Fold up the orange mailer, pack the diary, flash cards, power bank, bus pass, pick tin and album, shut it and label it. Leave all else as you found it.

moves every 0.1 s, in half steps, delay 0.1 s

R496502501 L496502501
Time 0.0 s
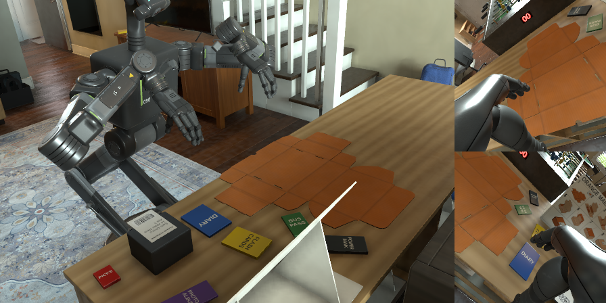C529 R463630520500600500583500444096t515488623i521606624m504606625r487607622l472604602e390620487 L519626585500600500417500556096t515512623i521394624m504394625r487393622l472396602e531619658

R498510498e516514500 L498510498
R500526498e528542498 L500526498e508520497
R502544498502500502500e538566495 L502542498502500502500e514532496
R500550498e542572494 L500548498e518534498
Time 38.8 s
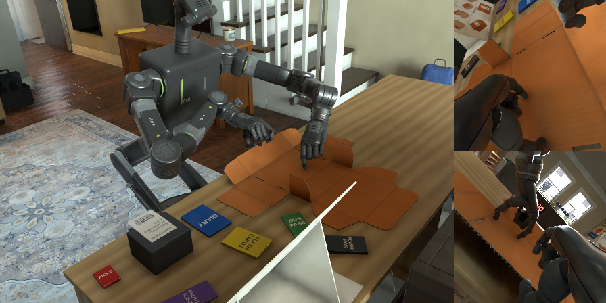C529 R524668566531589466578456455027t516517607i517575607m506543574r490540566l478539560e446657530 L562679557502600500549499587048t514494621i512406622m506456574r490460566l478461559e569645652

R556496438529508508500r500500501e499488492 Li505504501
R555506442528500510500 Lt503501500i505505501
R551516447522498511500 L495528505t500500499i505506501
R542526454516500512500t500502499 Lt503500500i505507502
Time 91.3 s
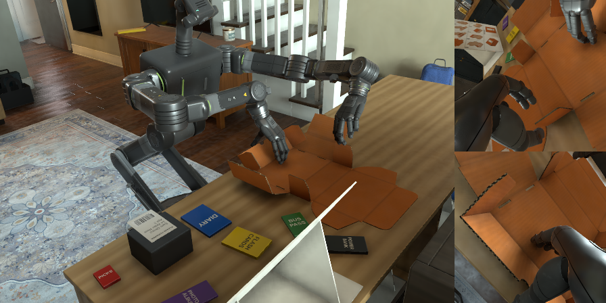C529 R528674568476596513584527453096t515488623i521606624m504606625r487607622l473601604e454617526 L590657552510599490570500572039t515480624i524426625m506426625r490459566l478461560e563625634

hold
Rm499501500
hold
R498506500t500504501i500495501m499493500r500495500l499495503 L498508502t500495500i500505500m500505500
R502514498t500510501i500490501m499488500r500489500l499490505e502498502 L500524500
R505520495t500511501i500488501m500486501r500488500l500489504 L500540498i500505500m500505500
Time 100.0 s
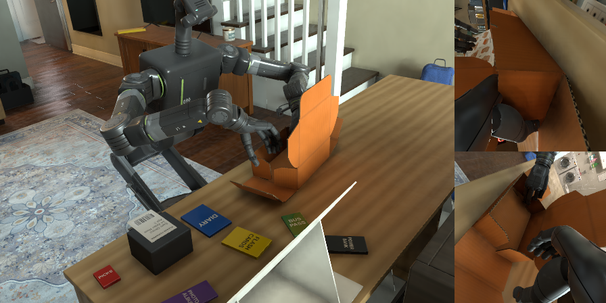C529 R520651515531593480560497580061t515509624i521585626m504585625r488586622l472587609e421628517 L567676575556571457561501579000t513464624i524452625m507451625r490457556l478458551e571650690

R509560505491500505500e506508501
R512548513493500505500e508506501
R515534518
R517516522
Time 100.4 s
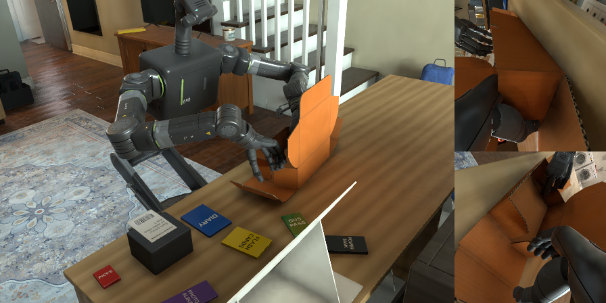C529 R523664515527593474558506581061t515509624i521585626m504585625r488586622l472587609e424631517 L567676576556571457561501579000t513464624i524452625m507451625r490457556l478458551e571650690

R515508524
R515504522498502500500
R503488506m500501501
R489466489496500503500
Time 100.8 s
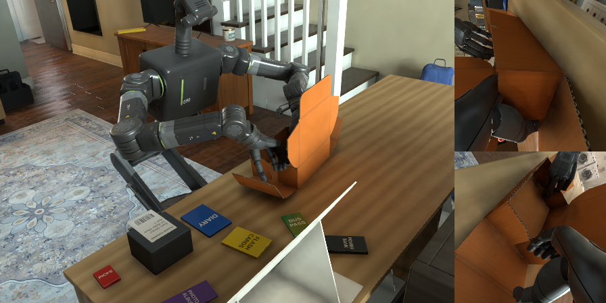C529 R526665518527592473558506581061t515509624i521585626m504585625r488586622l472587609e426631517 L567676575556571457561501579000t513464624i524452625m507451625r490457556l478458551e571650690

R477432479500500500500
R471412476504500497500
R454424454509500489500e463474497
R436452428512500482500e439494498
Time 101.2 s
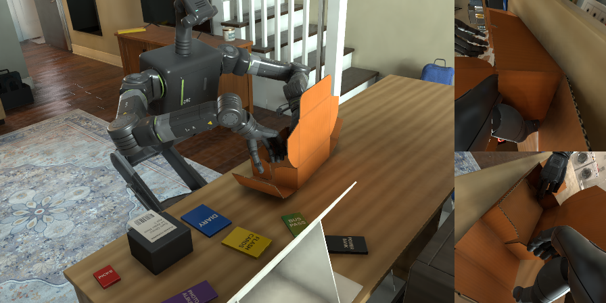C529 R522653515527592473558506581061t515509624i521585626m504585626r488586622l472587609e424627517 L567676575556571457561501579000t514464624i524452625m507451625r490457556l478458551e571650690

R424480411513500478500e433510499
R428496415512500480500e446514501
R454500442508500487500
R483502478503500496500
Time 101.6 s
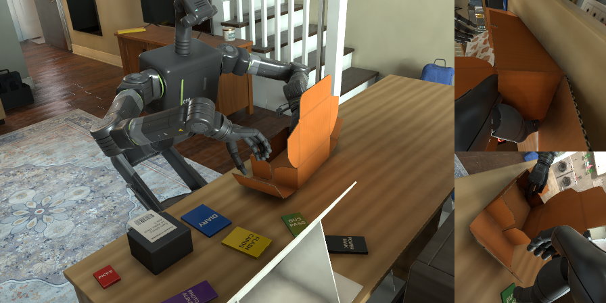C529 R509647500540590481558492581061t515509624i521585626m504585626r488586622l472587609e412628517 L567676575556571457561501579000t514464624i524452625m507451625r490457556l478458551e571650690

R500502498
hold
R500502502
R491508491 Lt504477491i496510496m498508495r500500501l501501501
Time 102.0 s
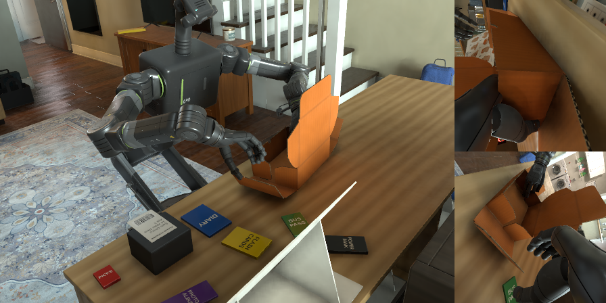C529 R507647496542589482558489581061t515509624i521585626m504585626r488586622l472587609e411628517 L567676575556571457561501579000t514464624i524452625m507451625r490457556l478458551e571650690

R475524467502500498500 L503524504t505468485i495515493m498512492
R468546454505502493500 Lt505467485i495515493
R475570461509502489500 L504524501m499513492r500499499
R496578484510500487500 L504526501t506468485l500499500
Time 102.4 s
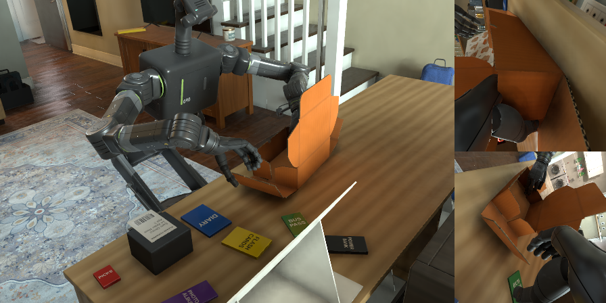C529 R503651491543589483558487580061t515509624i521585626m504585626r488586622l472587609e409630517 L567676576556571457561501579000t513463624i522452625m505451624r490458557l479459551e571650690

R517568508514500486500
R532550526517500488500e506528503
R540532541515500492500
R543516549513500492500
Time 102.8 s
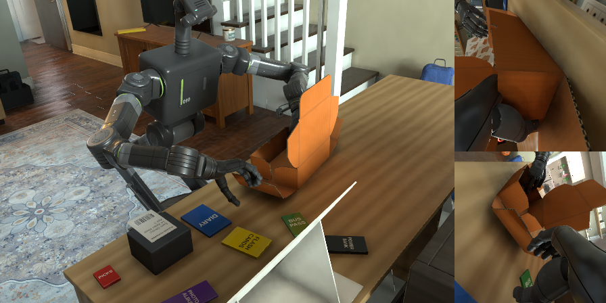C529 R505664491551586492556474578061t515509624i521585626m504585626r488586622l472587609e408638518 L567676575556571457561501580000t513463624i523452625m507451624r490457556l478458551e571650690

R543502553515498492500m500500499
R541494551517498492500
R541484547519498493500
R536482546523498491500
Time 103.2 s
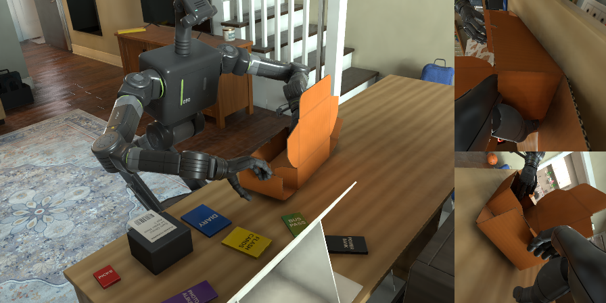C529 R513665501556583501554462575061t515509624i521585626m504585625r488586622l472587609e411642519 L567676575556571457561501579000t513463624i523452625m507451624r490457556l478458551e571650690

R537486548528498482500e513520504 L503528504
R537498550529500478500
R537502550530500480500
R537502554524500483500i500502500
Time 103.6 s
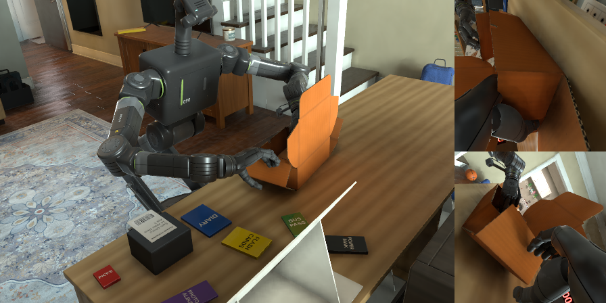C529 R521661510564575516549444567061t515509624i521584625m504585625r488586622l472587609e414647520 L566676575556571457561501580000t513463624i523452625m507451624r490457556l478458551e571650690

R537502554517500488500
R537498554
R535490550494500503500e518502502
R535488548485500510500
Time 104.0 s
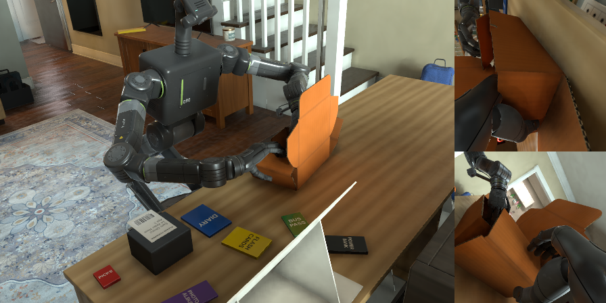C529 R529660522570567525543432559062t515509624i521586625m504585625r488586622l472587609e417653522 L566676575556571457561501580000t513463624i523452625m507451624r490457556l478458551e571650690

R532494546481500513500
R528508541480502513500i500499500
R520522530472502514500
R510524517471502512500t500504500m500499500r500496500l500497500
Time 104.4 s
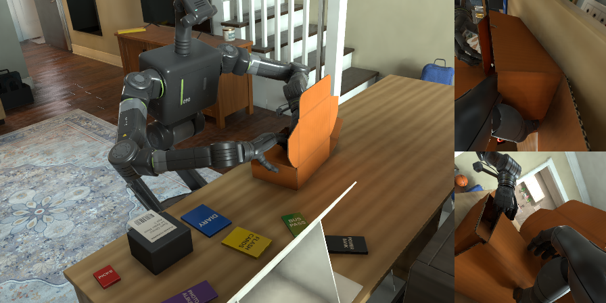C529 R534660529565574517548443566063t515508624i521587625m504585625r488586622l472587609e420650521 L566676575556571457561501580000t513463624i523452625m507451624r490457556l478458551e571650690

R505518509483502508500t501510500i500497500m500498500r500495500l500496500
hold
Rt502510500i500497500
Rt502511500
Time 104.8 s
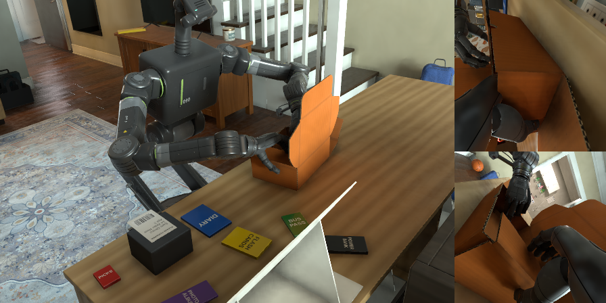C529 R535662531561579506552455572062t513507624i521585625m504583625r488581622l472583609e421647520 L566676575556571457561501580000t513463624i523452625m507451624r490457556l478458551e571650690

R503508504i500496500
R502518502492500501500t502513500i500495500m500499500
R500528502486502500500t502514500m500498500
R500532502480504501500i500494500
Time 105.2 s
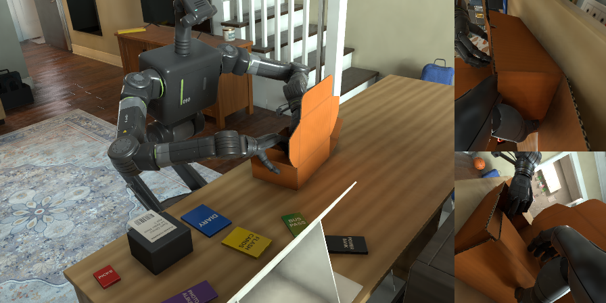C529 R535664530561580501553458574058t512511624i520585625m504582625r488581622l472583609e420647520 L566676575556571457561501580000t513463624i523452625m507451624r490457556l478458551e571650690

R500532500480504501500t503510500e489488495
R500526498482504498500t504511499i500491500m500496500l500499500
R498522498485504494500t504511499i500491500r500496500l500495500
R497520496489504491500t504511499i500491500m500495500r500494500l500495500
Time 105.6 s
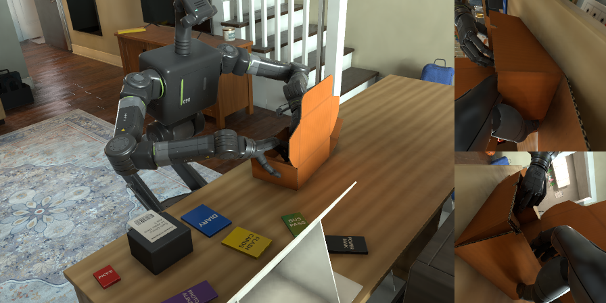C529 R535668530561579491555467577049t513516624i521582625m504580625r488581622l472582609e418645519 L567676575556571457561501580000t513463624i523452625m507451624r490457556l478458551e571650690

R496520497489504491500t503510499i500490499m500496500r500494500l501495500
R495518495489506493500t503509499i500489499r500496500l501497500
R495516495489506493500t503510499i500488499m500497500r500497500l500497500
R495514493491504493500t503510498i500487498m500497499r500497500l500497500
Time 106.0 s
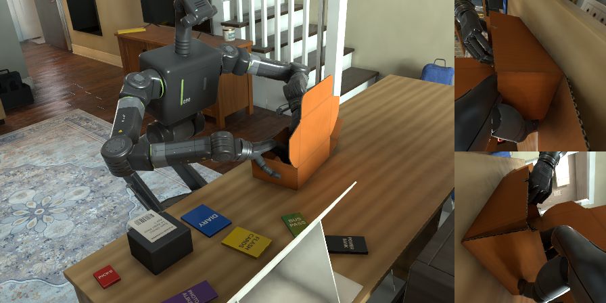C529 R534670529565574483555469577041t513522624i521580626m504575625r488574622l473576609e415646520 L567676575556571457561501580000t513463624i523452625m507451624r490457556l478458551e571650690

R495514493491504493500t503511498i500487498m500496499r500497500l500496500
R495512493493502493500t502511498i499487498m500495499r500496500l500496500
R495510493495502495500t502510498i499488498
R495510493497502496500t503511498i499486498m500495500r500497500l500498500
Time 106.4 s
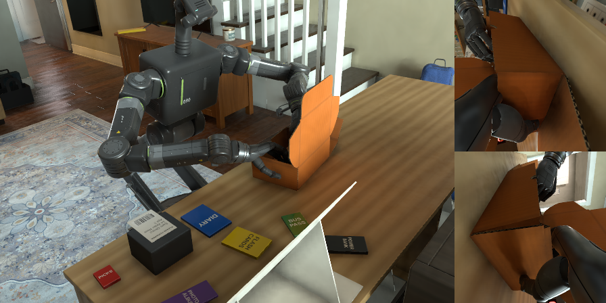C529 R534671528569569477555471578028t513529623i521574625m504571624r488569622l472571609e412648520 L567676576556571457561501580000t513463624i523452625m507451624r490457556l478458551e571650690

R497510492497502496500t503512497i500485497m500494499r500498500l500498500
R497512492t503513497i500484496m500493498r500498500l500498500
R497512494t504514497i499483496m500493498r500498500l500497500
R499514494t504514496i499483496m501492498r500498500
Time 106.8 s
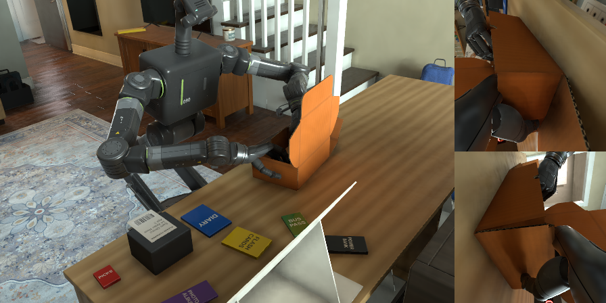C529 R534671528570567476555470578025t513531622i521572625m504570625r488567622l472569609e411649521 L567676576556571457561501580000t513463624i523452625m507451624r490457556l478458551e571650690

R499516496t505516495i499482495m501491497r500496499l500498500
R499518496498502502500t505517495i500482495r500496499
R499518496497502504500t506518495i499482495m500491497r500495499l500499500
R499520496495500507500
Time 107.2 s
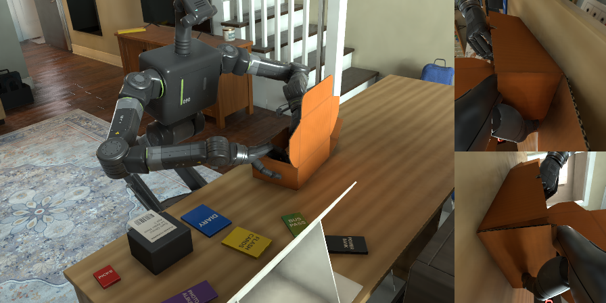C529 R533672527570567474556472578021t512533622i521569625m504568624r487566622l472567609e411648520 L567676576556571457561501580000t513463624i523452625m507451624r490457556l478458551e571650690

R499520496493500507500t507519494i499482495
R502522498493500509500t507519493m500491497r501495498
R502524500491500509500t508520493r501495498
R502526500489500511500
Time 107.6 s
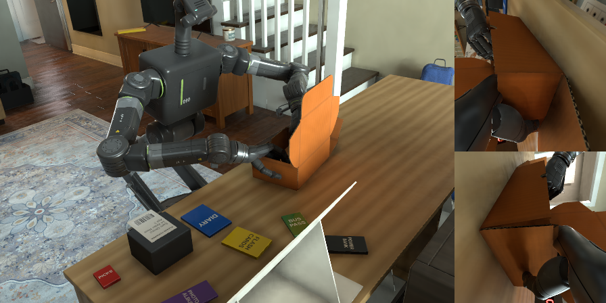C529 R533672527567568471557478579016t512534622i521566625m504565624r488564621l472567609e412647520 L567676576556571457560501580000t513463624i523452625m507451624r490457556l478458551e571650690

R502526502489500511500
R502526502489500511500e513482494
R502526502489500511500
R502526502488500514500
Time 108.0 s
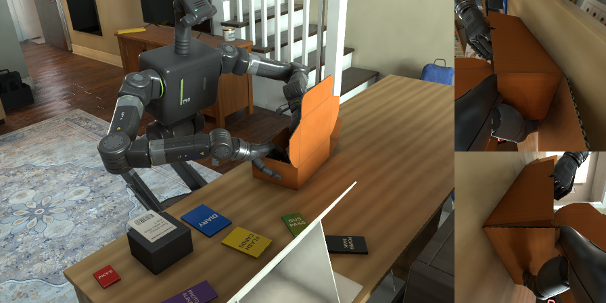C529 R533673527563569464558488581013t512535622i520563624m504563623r488562620l472567609e414642519 L567676575556571457560501580000t513463624i523452625m507451624r490457556l478458551e571650690

R502526502490500513500t509522492i500485495m501493498r500499500l500496500
R502524502493500509500
R502524502
hold
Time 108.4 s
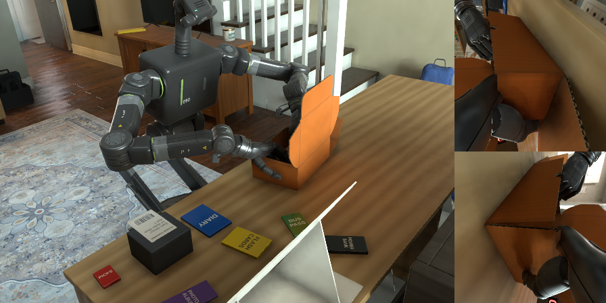C529 R533673527560569460558495581010t512535622i520561623m504560623r488561620l472563609e415641518 L567676576556571457560501580000t513463624i523452625m507451624r490457556l478458551e571650690

hold
R506530499493498505500t508520493i500491497m500496499
R510534497486500504500t507516495i500493498m500498500
R514538496484500502500t504514495i500496499m500500501r500501501
R517542494484500502500t503512496i500497500m500501501
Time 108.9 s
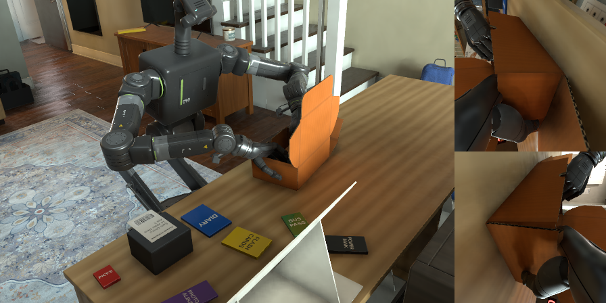C529 R534673527560568457558499581010t514535622i521560623m504559622r488561620l472563609e416641518 L567676576556571457560501580000t513463624i523452625m507451624r490457556l478458551e571650690

R519546489484498498500t502511497i500498500m500501501
R519548487483498496500t501510498i500499500
R515548488487498496500t500510498m500501501
R509546489t500510497
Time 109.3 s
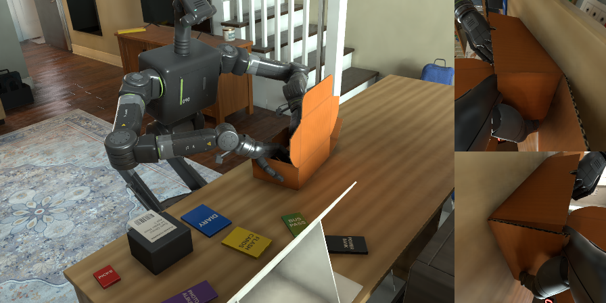C529 R536674526559564451559507581013t516532623i521559624m504560624r488562621l472563609e419641518 L567676576556571457560501580000t513464624i523452625m507451624r490457556l478458551e571650689

Ri500501500m500501500
Rt500510497
hold
hold
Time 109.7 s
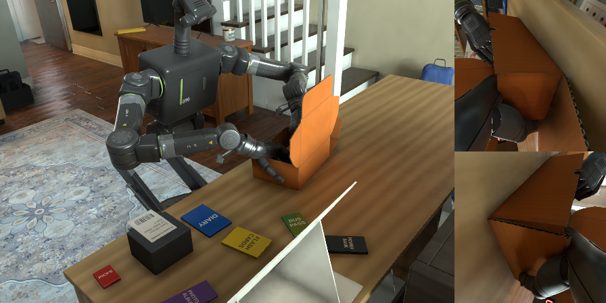C529 R536674526558565451559509581015t516531624i521561624m504561624r488562621l472563609e420641518 L567676576556571457560501580000t513464624i523452625m507451624r490457556l478458551e571650689

R503534490501498494500t500513497i500498500r500499500
R499524492509498495500t502522492i500493498m500497499r500498499
R497512494516498496500t503529488i500489496m500495498r500497499
R494504497520498497500
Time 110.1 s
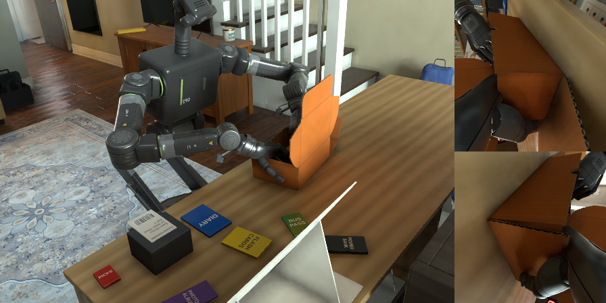C529 R536675526557567453559506581014t514532624i521560624m504561624r488561621l472563609e420640518 L567676576556571457560501580000t513464624i523452625m507451624r490457556l478458551e571650689

R492498501525496505500t504529488i499490497m500496499l500498500
R491496505530494514500i499490497m500496499r500499500l500497500
R493494509533494520500t505525489i499489496m500494498
R497494506531496520500i500487495m500493498r500498500l501497500
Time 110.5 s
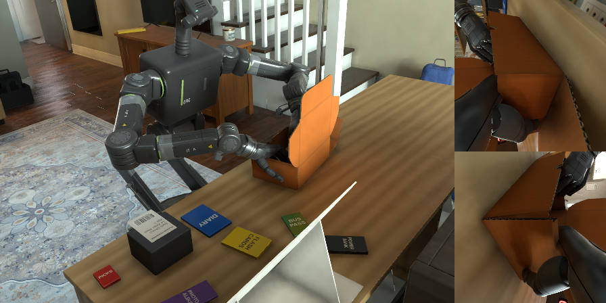C529 R534674526553577464559497581004t513539622i520557624m504558623r488559620l472561609e420640518 L566676576556571457560501580000t513463624i523452625m507452624r490457556l478458551e571650690

R499496506520498513500t506525489m501492498e518488500
R501498504509498507500
R499502504r500498499l500498499
Rl499498499
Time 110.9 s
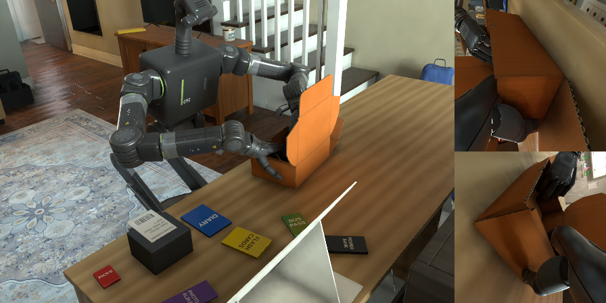C529 R533673527545586476558492581004t514538623i522556624m505557624r488558621l473559610e423638518 L566676576556570456561501579000t513463624i523452625m507452624r490457556l478458551e571650690

hold
hold
R497504508495502495500
R494508515488504487500
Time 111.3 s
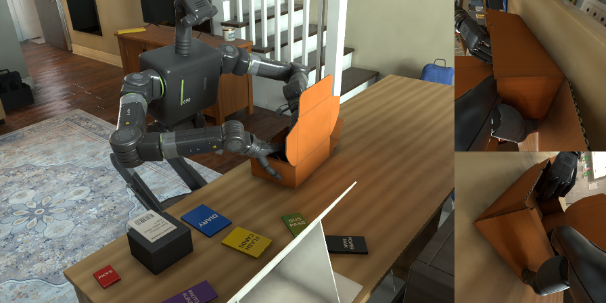C529 R533673527545586476558492581004t514538623i522556624m505557624r488558620l472559609e423638518 L566676576556570456561501579000t513463624i523452625m507452624r490457556l478458551e571650690

R494512517482506482500
R496516515479506481500
R500518512480504483500
R503520510482500486500
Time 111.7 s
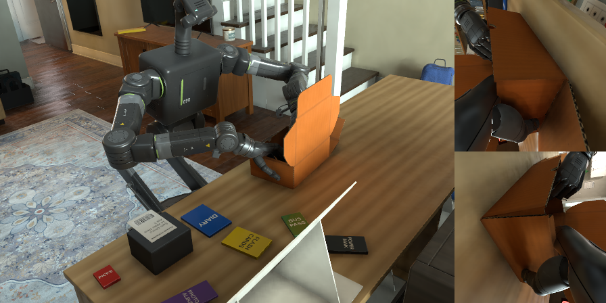C529 R532674528555574461561496579004t514537623i522555623m505556624r488558620l472558609e417639518 L566676576557570456561501579000t513463624i523452625m507452624r490457556l478458551e571650690

R503520508
hold
Rt505528487i499491496l501499500
Rt504529487m500496498
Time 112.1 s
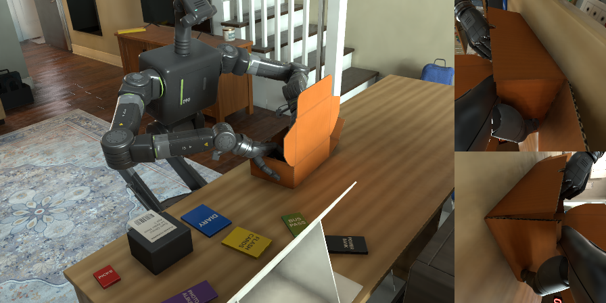C529 R533674528556572459561498579004t515536623i522555623m505556624r488557620l472557609e416639518 L566676576557570456561501579000t513463624i523452625m507452624r490457556l478458551e571650690

hold
R504524503494498497500t503523490i499493497m500497498r500501501
R508528501485498496500t503519492i499495498m500499499
R512532498481498494500t502517494i499497499
R516536496479498493500t502515495i499498500m499500500l500501500
